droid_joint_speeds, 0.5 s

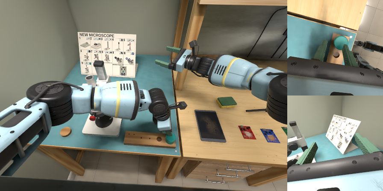R joints 99 18 -114 44 -141 -38 -132, 737 -64 301, 53 85 -7, 84 -51 18, 102. L joints 90 6 -100 81 80 -56 -13, 445 -98 98, 2 -35 -94, -100 0 -2, 42. Torso joints 486. Base. Head 3 47. Camera 135 4 648, 68 3 -73, 5 -100 0

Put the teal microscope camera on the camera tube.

[0.00, 0.00, 0.00, 0.00, 0.00, 0.00, 0.00, 0.07, -0.02, 0.01, -0.02, 0.05, -0.04, 0.01, 0.07, 0.47, 0.000, 0.000, 0.000, 0.000, 0.00, 0.00]
